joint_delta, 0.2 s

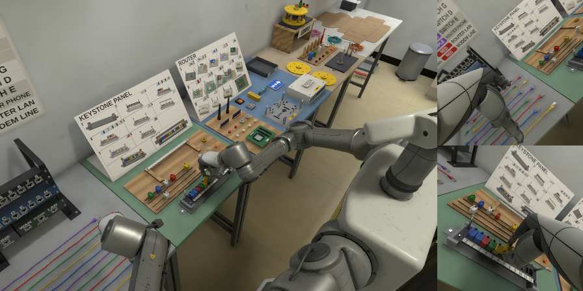R joints 51 27 -66 115 19 -97 83, 595 -6 80, 4 0 -100, 100 -1 4, 6, tips 16 34 134, 17 65 136, 7 49 68, -11 46 60. L joints 49 97 -62 130 59 -44 51, 562 397 191, -1 0 -100, -98 20 0, 104, tips 9 10 133, 25 -112 135, 6 -113 135, -11 -113 131. Torso joints 765. Base. Camera 122 562 995, 43 -57 -71, -77 -64 5

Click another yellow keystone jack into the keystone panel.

R491498493491489512500494t504533486i507466483m500500500r500499501 Lt500500500i500500500m500500500 B500500500
